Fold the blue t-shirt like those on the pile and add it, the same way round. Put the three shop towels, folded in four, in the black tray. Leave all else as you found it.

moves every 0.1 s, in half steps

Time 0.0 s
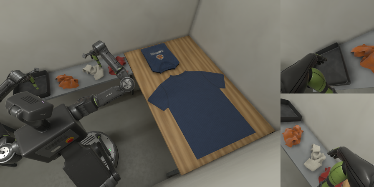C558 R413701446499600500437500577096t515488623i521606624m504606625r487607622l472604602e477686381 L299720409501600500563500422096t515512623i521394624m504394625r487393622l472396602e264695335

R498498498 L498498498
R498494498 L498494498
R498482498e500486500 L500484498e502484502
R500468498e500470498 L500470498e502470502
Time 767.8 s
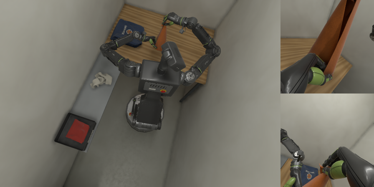C568 R559727488451582529430443542000t515539625i522551626m503546625r487547622l472549610e658739435 L555786478563553443433500426000t515462626i522449626m504451627r488451621l472451610e444769448

Lt503475490i498515494m501508496
Lt505464481i497521490m501512493
Lt505462480i496520490
hold
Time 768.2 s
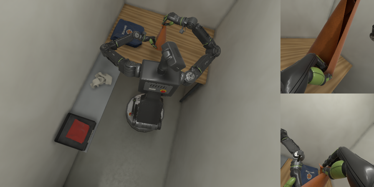C568 R559727488451582529430443542000t515539625i522551626m503546625r487547622l472549610e658739435 L555786478563553443433500426000t515461625i522452625m507452626r488453621l472451610e444769448

hold
hold
hold
hold
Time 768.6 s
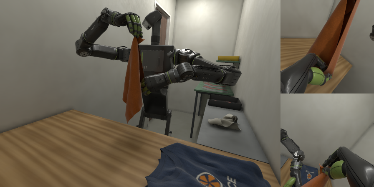C514 R498477425543582463562443446000t515539625i522551626m503546625r487547622l472549610e409489495 L503536434448553568579500561000t515460625i522451625m508452626r488453621l472451610e618519444

hold
hold
hold
hold
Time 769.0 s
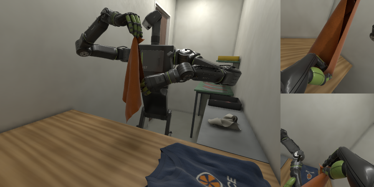C514 R498477425543582463562443446000t515539625i522551626m503546625r487547622l472549610e409489495 L503536434448553568579500561000t515460625i522451625m508452626r488453621l472451610e618519444

hold
hold
hold
hold
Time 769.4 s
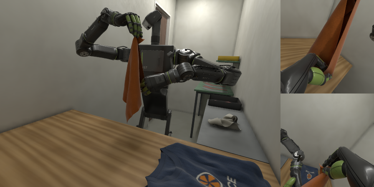C514 R498477425543582463562443446000t515539625i522551626m503546625r487547622l472549610e409489495 L503536434448553568579500561000t515460625i522451625m508452626r488453621l472451610e618519444

hold
hold
hold
hold
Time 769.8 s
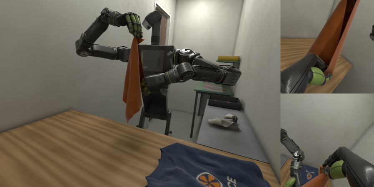C514 R498477425543582463562443446000t515539625i522551626m503546625r487547622l472549610e409489495 L503536434448553568579500561000t515460625i522451625m508452626r488453621l472451610e618519444

R496500501500502500500 L504496493496500499500
R491502497500506500500 L508496483
R486506494500510500500 L511494474494498497500
R483506494500512500500 L512494467493496496500
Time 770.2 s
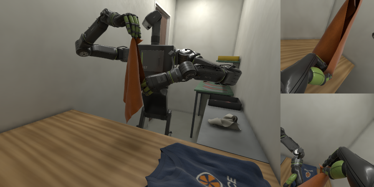C514 R496478424541582461559443443000t515539625i522551626m503546625r487547622l472549610e408489496 L505536430449556565579501562000t515460625i522451625m508452626r488453621l472451610e618518444

R479508493501514501500 L514492463491496497500e501484496
R477510492500516503500 L514490460490496496500e500484494
R476512490500518503500 L512490459490494496500e497488494
R476512490501518501500 L510490462490494496500
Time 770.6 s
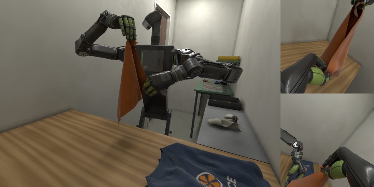C514 R490481421535583457552444436000t515539625i522551626m503546625r487547622l472549610e407489499 L508534420448562559576503564000t515460625i522451625m508452626r488453621l472451610e618515443

R474512492501518501500 L505490463490496496500
R473514490501516501500 L500490466490496496500
R472514489501516501500 L494488469490494496500
R470516490501518501500 L491488472489494494500
